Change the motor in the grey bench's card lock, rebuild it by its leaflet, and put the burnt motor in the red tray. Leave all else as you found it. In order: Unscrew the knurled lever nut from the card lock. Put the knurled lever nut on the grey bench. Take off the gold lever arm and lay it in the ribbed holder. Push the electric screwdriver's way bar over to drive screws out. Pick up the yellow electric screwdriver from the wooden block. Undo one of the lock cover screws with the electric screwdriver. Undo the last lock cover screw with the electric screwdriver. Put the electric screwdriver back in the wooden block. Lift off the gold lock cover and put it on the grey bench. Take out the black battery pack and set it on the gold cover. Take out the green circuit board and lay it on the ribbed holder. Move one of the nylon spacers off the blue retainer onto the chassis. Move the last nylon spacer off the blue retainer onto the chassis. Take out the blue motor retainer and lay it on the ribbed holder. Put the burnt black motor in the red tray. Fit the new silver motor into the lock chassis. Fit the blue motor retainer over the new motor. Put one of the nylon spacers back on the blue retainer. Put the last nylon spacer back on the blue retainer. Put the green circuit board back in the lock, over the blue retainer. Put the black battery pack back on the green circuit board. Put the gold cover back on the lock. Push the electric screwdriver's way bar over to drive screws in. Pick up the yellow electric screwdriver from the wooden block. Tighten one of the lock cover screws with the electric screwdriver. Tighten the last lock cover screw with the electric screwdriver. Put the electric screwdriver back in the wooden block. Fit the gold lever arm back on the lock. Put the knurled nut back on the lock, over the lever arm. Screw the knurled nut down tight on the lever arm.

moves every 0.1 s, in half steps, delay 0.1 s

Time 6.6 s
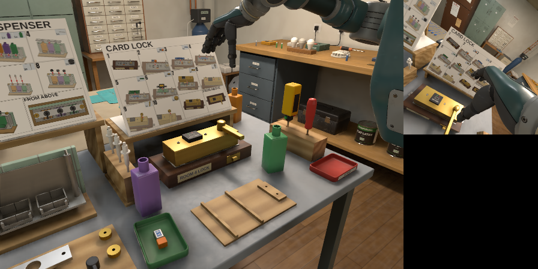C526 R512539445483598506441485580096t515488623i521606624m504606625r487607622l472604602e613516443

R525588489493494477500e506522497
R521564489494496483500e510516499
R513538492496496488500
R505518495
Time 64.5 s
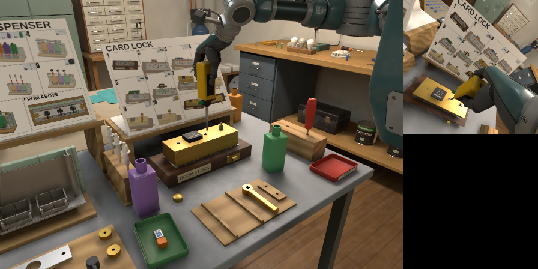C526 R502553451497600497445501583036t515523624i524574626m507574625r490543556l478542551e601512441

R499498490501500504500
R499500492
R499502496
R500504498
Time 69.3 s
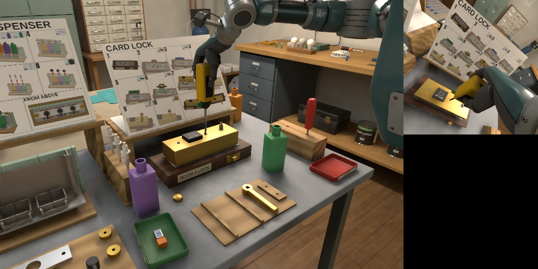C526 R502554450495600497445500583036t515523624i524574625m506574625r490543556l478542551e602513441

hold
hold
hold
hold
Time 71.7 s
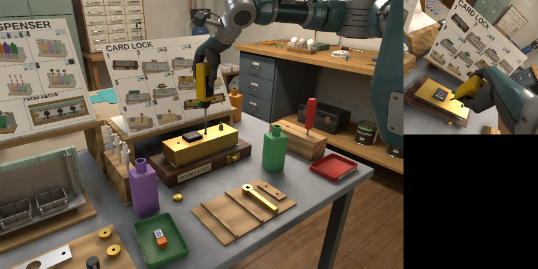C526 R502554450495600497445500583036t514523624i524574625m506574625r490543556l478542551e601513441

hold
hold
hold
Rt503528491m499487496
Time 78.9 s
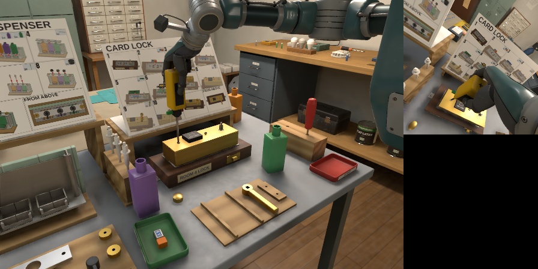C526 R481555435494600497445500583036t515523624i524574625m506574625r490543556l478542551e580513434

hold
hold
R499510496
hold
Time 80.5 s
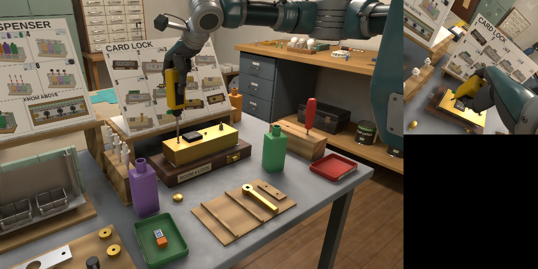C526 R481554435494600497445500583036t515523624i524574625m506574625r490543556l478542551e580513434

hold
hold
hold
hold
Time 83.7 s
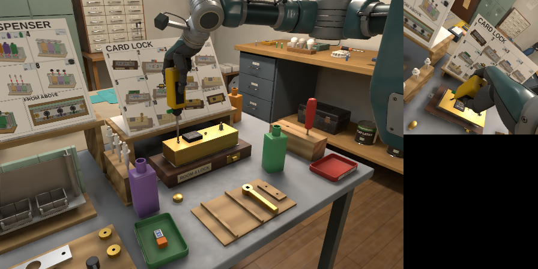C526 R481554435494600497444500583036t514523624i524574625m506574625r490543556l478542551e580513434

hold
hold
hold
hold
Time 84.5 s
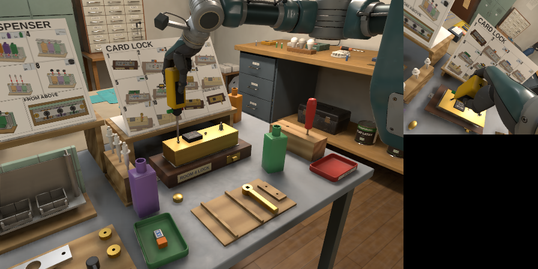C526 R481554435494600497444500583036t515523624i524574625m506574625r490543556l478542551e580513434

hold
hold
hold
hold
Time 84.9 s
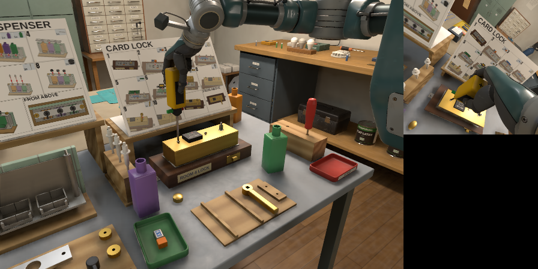C526 R481554435494600497444500583036t515523624i524574625m506574625r490543556l478542551e580513434

hold
hold
hold
R500502498
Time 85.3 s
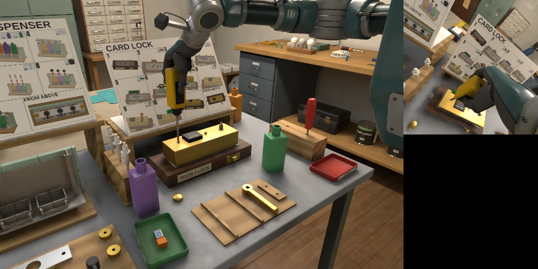C526 R481554435494600497444500583036t515523624i524574625m506574625r490543556l478542551e580513434

R502496498
R502494498
R502494498
R504492497
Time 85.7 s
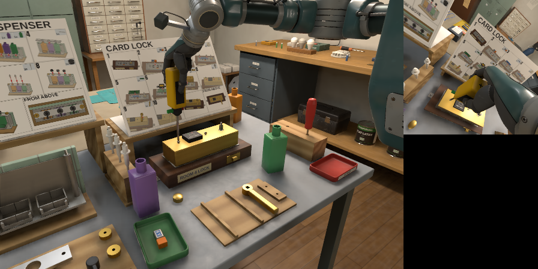C526 R481554436495600496444500583036t515523624i524574625m506574626r490543556l478542551e580512434

R504492499
R506492501
R504492501
R504490499
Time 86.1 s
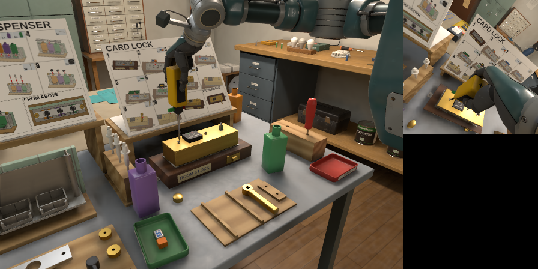C526 R482553436495600496444500583036t515523624i524574625m506574626r490543556l478542551e581512434

R504488499
R504486497
R502486498
R499490496
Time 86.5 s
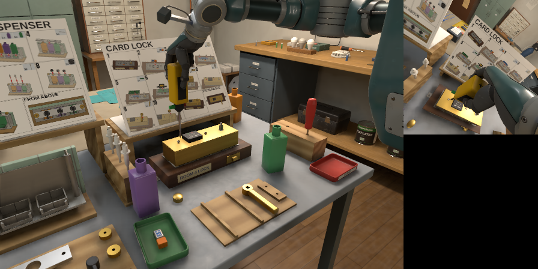C526 R483550437495600496444500583036t515523624i524574625m506574626r490543556l478542551e582511435

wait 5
R502498498
hold
hold
hold
R517486504
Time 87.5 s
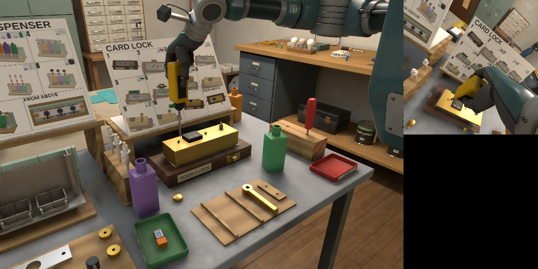C526 R483550437495600496444500583036t515523624i524574625m506574626r490543556l478542551e582511434

R536476513
R564476528
R585486535e583494532
R598496542
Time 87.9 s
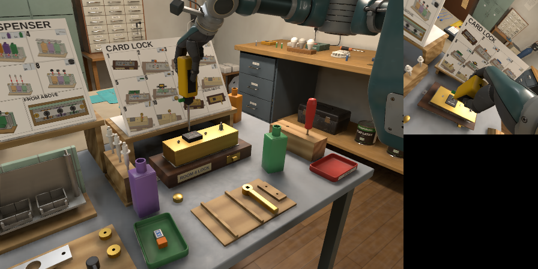C526 R492547441495600497444500583036t515523624i524574625m506574626r490543556l478542551e588510437

R598500542
R596506542
R596506542500498498500
R596506542e606506506
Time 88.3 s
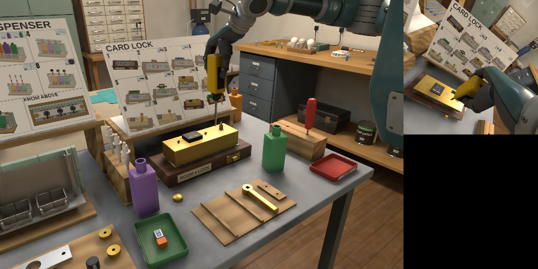C526 R513548450494600497444500583036t515523624i524574625m506574626r490543556l478542551e609511443

R598506540e601504499
R598506540e602504493
R596504542e603502486
R596508542
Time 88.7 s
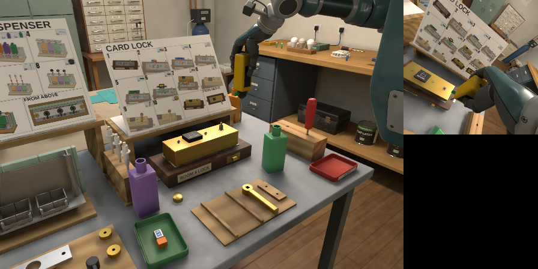C526 R533549459495600497444500583036t515523624i524574625m506574626r490543556l478542551e631512443

R596504542
R596504542
R596504542500498500500
R596508542
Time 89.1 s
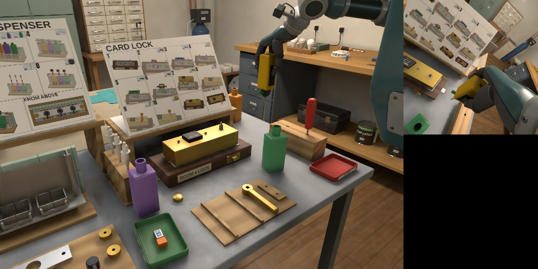C526 R554551469495600497444500583036t515523624i524574625m506574626r490543556l478542551e650513438

R594512542e579496459
R588518539
R575524533
R545530518
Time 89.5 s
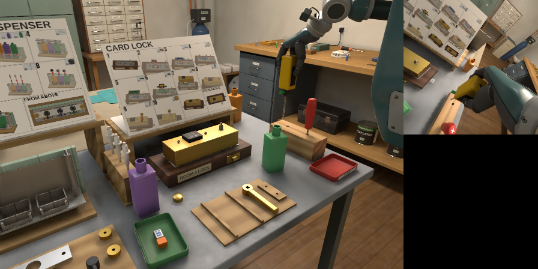C526 R573554478495600497443500582036t515523624i524574625m506574626r490543556l478542551e666513430

R519530506
R502518498
hold
hold
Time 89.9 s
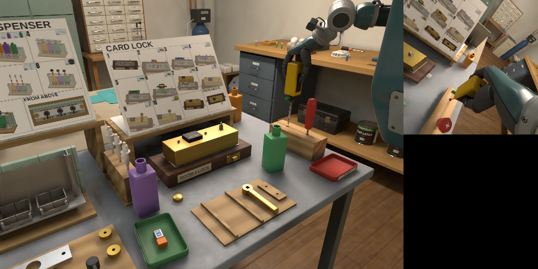C526 R577560480495600497443500582036t515523624i524574625m506574626r490543556l478542551e670515427

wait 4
R498496498
hold
hold
hold
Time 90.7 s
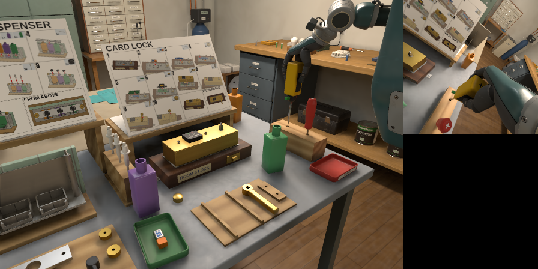C526 R577560480495600497443500582036t515523624i524574625m506574626r490543556l478542551e670515427

R499502496
R499508496
R499514496
R497514496
R497516496
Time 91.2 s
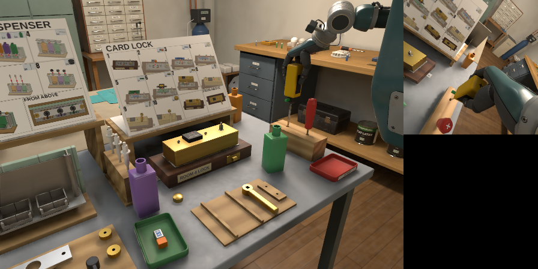C526 R577562480495600497443500582036t515523624i524574625m506574626r490543556l478542551e670515427

R499520496
R500530498
R500538498
R499544496
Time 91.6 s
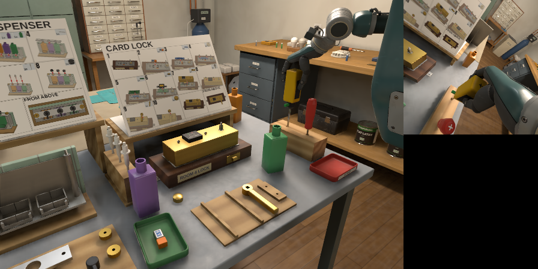C526 R577567480495600497443500582036t515523624i524574625m506574626r490543556l478542551e670517427

R499542494
R499534496
R497520496
R497508496
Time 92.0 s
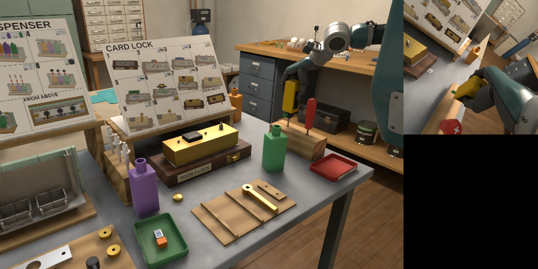C526 R577576480495600497443500582036t515523624i524574625m506574626r490543556l478542551e670519427

hold
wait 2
R500498498t501514497i499492499m500493498
Rt499500500i500499500m500499500
Rt500499500i500501500m500501500
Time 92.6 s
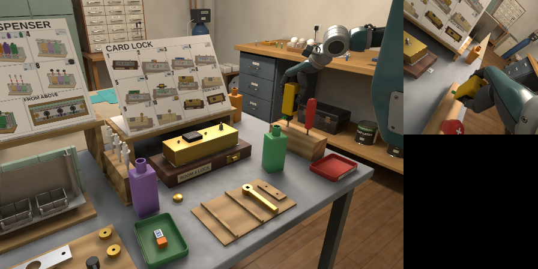C526 R577578480495600497443500582037t515523624i524575626m506575626r490543556l478542551e669520427

Rt500499500i500502500m500502500
Rt500499500i500502500m500502500
Rt500498500i500503500m500503500
Rt500490500i500508500m500507500r500500503l501499503
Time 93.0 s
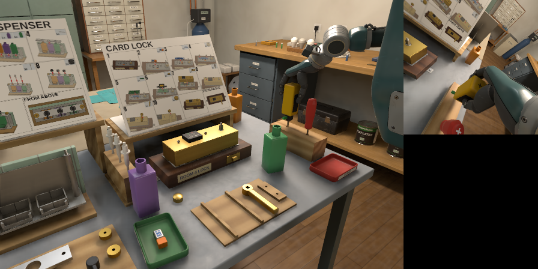C526 R577577480495600497443500582042t515520624i524577626m506577626r490543556l478542551e669520427

Rm500507500r500499504l500499503
Ri500504500m500504500r500498507l501498506
Rl500499504
Rr500500504l500500503
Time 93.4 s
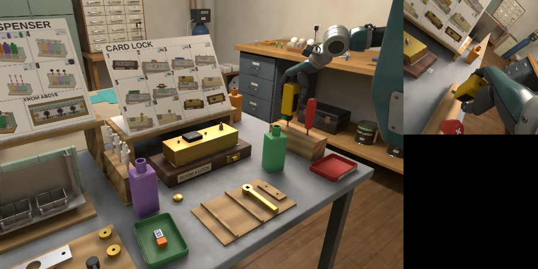C526 R577577480495600497443500582057t514511624i524584626m506584626r490541561l478540555e669520427

Rr500500502l500500502
Rr500500502
hold
R499488496r500500502l501500501
R499468496r500499501
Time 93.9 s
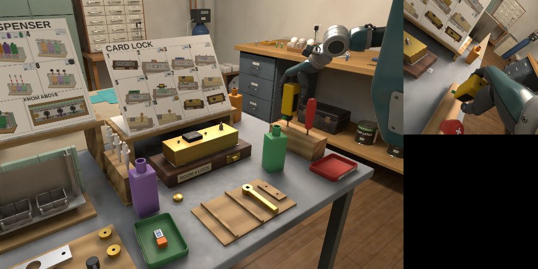C526 R577577480495600497443500582058t515510624i524584626m506583626r490541565l478540558e669520427

R500448498e506478499
R500438498l500499501
R499440496
R499446496
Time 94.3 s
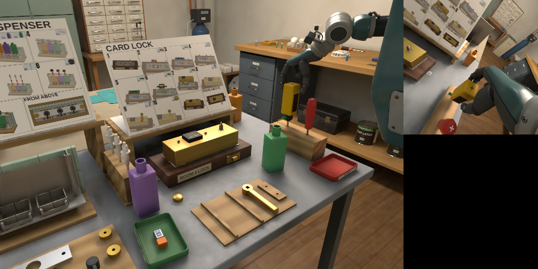C526 R577567480495600497443500582058t515510624i524584626m506583626r490540566l479539559e670517427

R500462498
R500482498
R498494498
hold
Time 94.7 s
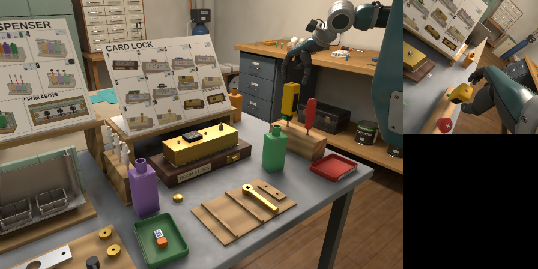C526 R577561480495600497443500582058t515510624i524584626m506583626r490540566l479539560e670515427

hold
R483490490t500494500i500505500m500506500
R463484483t500489500i500511500m500511500
R436492472t501485500i500515500m500515500
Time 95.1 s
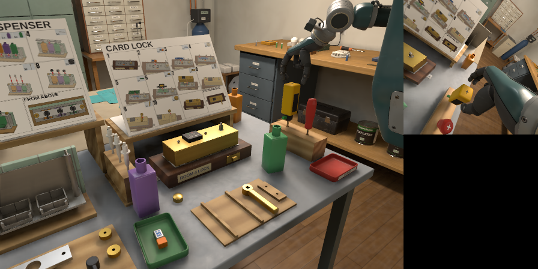C526 R575560479495600497443500582063t514508624i524586626m506586626r490540566l479539560e669515428

R419510464
R408522458502500498500m500505499
R408526458e426516534
R406528458502502498500e420512533
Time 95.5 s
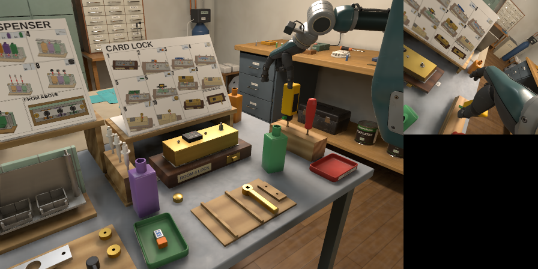C526 R558562472496600497443500582089t515495624i524599626m506599625r490540566l479539560e658517434

R406528458
R406530458502500498500
R408530460502500498500
R408530460
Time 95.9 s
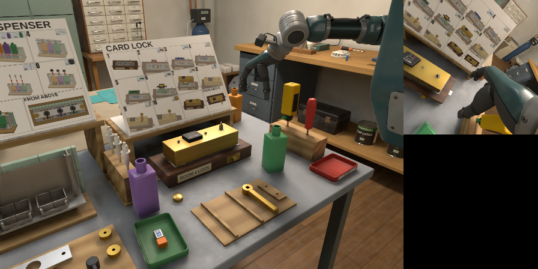C526 R539568464497600498444500583089t515494624i524599626m506599625r490540566l479539560e641521440

R408530460502502500500e408516508
R408532460
R408534460504500497500
R410540459
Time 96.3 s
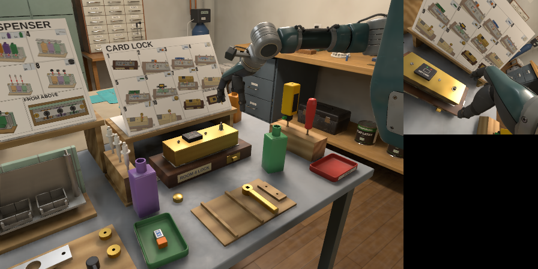C526 R520575457498600499444500583089t515494624i524599626m506599625r490540566l479539560e621525442

R412544461
R421554466502502500500e417526479
R432564471
R459568481502500500500
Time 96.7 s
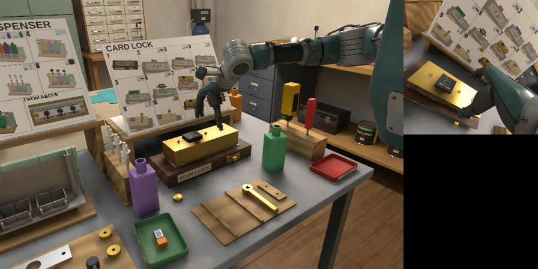C526 R502585450500600500445500583089t515495624i524599626m506599625r490540566l479539560e602530439

R485566490
R500552498
R502536498
R502518498
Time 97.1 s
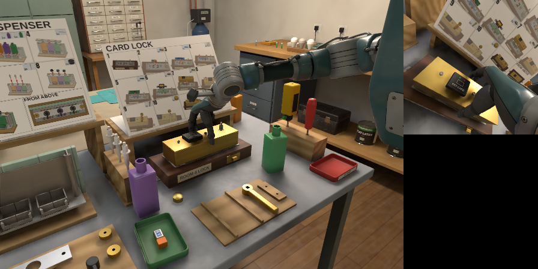C526 R499598448500600500445500583089t515495624i524599626m506599625r490540566l479539560e596537435

hold
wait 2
R499498496t500505500i500496500m500495500
hold
Rm500495500
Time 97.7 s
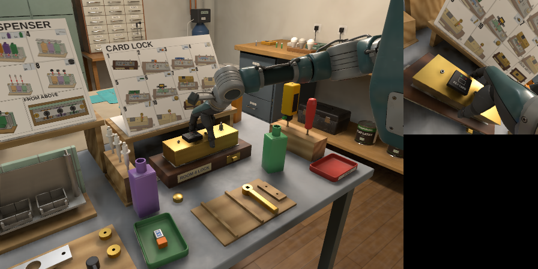C526 R499599448500600500445500583087t516495625i524598626m506598625r490540566l479539560e596538435

R497500496t499504500i500497500m500495501
Rt499505500i500497500m500495500
R499500496i500497500m501500500
Rt500499500i500497500
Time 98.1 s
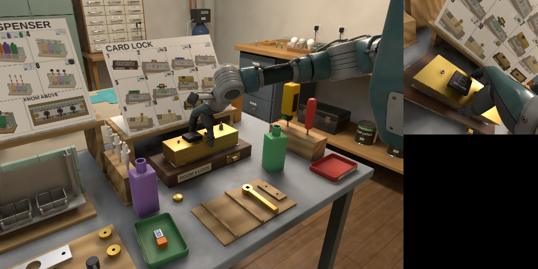C526 R499599448500600500445500583076t515502624i524593626m506593625r490540566l479539560e596538435

Rt500501500i500501500m500499500
Rt501514500i499495500m500491499r500501499l500500499
R499498496t501529499i499488501m500485499r500500497l501500497
R500494498t502538495i499481500m500481497
R500492498r500500497
Rt502537494i499481499m499480497r500500497l501501497
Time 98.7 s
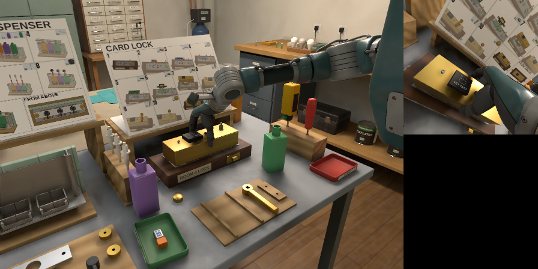C526 R499599448500600500445500583072t515505625i524592626m506592625r490540564l479539557e596538435

Rr500500497
Rr500500497
Ri499481500r500500497l500500498
hold
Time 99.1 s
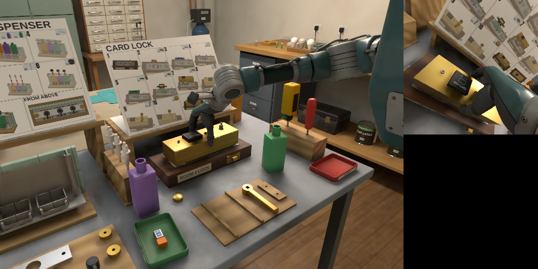C526 R499599448500600500444500583072t515505625i524592625m506592625r491540560l479540554e596538435

Rr500501498l500500498
R499496496
R499494496
Rr499501499l500501499
R500492498
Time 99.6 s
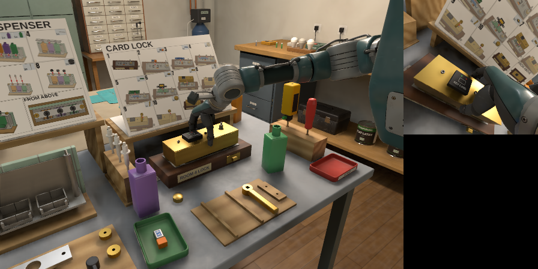C526 R499599448500600500444500583072t515505625i524592625m506592625r491541558l479540552e596538435

R500492498
R500490498r500501499l500501499
R500488498
R500488498e496490503
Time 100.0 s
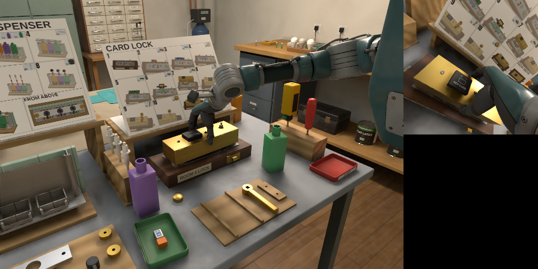C526 R499598448500600500445500583072t515505625i524592626m506592625r490542557l479541551e596538435

R499488496e496490503
Re498494502
R499496496
hold
